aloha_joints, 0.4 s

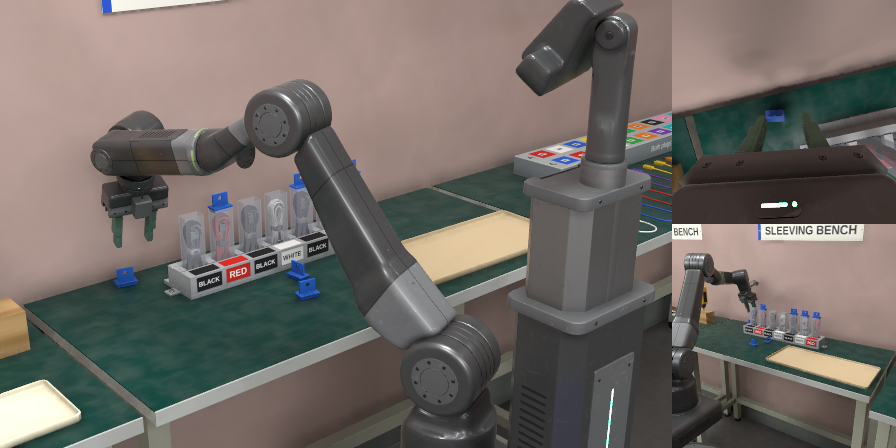R joints -21 45 53 -11 65 32, 738 154 96, 33 -5 -94, -14 -99 0, 49. Torso joints 227. Base. Camera -789 907 739, 73 -59 -35, -63 -77 -1
[-0.370, 0.788, 0.925, -0.187, 1.134, 0.566, 0.45, 0.227, 0.000, 0.000, 0.000]

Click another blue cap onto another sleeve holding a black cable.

[-0.399, 0.852, 0.893, -0.209, 1.111, 0.645, 0.45, 0.227, 0.000, 0.000, 0.000]
